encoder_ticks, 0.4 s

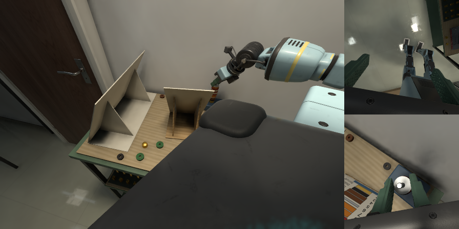R joints 98 108 -89 107 -99 52 17, 375 -636 172, 52 -13 -84, -23 -97 1, 29. L joints 151 59 -91 131 -47 102 -103, 260 239 388, 0 0 -100, 0 -100 0, 110. Torso joints 482. Base. Head -46 46. Camera 115 -58 556, 49 -50 -71, -72 -70 0
3166,3272,1033,3271,918,2638,2243,29,3766,2722,1013,3543,1514,3209,873,110,482,0,0,2048,1526,2566

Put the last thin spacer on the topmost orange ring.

3185,3272,1019,3270,915,2643,2242,43,3769,2722,1015,3543,1516,3210,873,110,482,0,0,2048,1526,2566
